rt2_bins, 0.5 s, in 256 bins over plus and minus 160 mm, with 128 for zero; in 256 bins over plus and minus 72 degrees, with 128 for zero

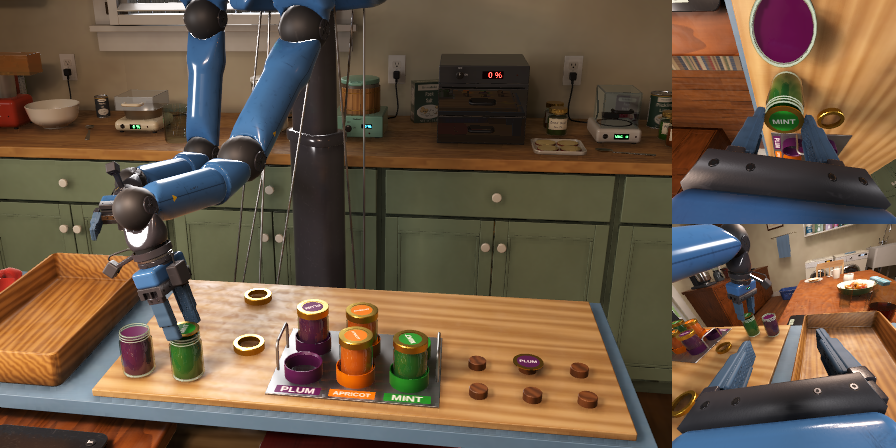R 553 152 183, 55 82 -17, 83 -56 0, 86. L 600 501 116, -15 27 -95, -87 -49 0, 52. Base. Camera 1114 1539 731, -60 -71 -36, -76 65 -2

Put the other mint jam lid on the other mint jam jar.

0 128 128 128 128 128 128 22 128 128 125 128 128 128 43 128 128 128
